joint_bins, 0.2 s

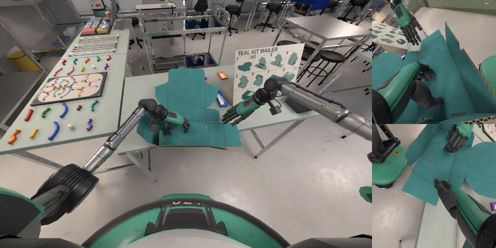R joints 56 56 -64 86 83 -72 -58, 482 -298 841, -3 -35 -94, 15 92 -35, 29, tips 55 104 74, 27 143 97, 4 152 103, -18 145 97, -40 123 86. L joints 28 21 -34 89 60 -74 -49, 450 42 798, -5 -2 -100, -19 98 -1, 62, tips 15 -8 124, 21 -85 125, 4 -86 125, -13 -86 122, -28 -88 109. Torso joints 297. Base. Head 0 50. Camera 107 0 1343, 59 0 -81, 0 -100 0

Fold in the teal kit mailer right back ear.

144 105 123 97 117 110 108 77 128 128 128 128 128 128 128 128 128 128 128 128 128 128 128 128 128 128 128 128 128 128 165 128 128 128 128 128 128 128 128 128 128 128 128 128 128 128 128 128 128 128 128 128
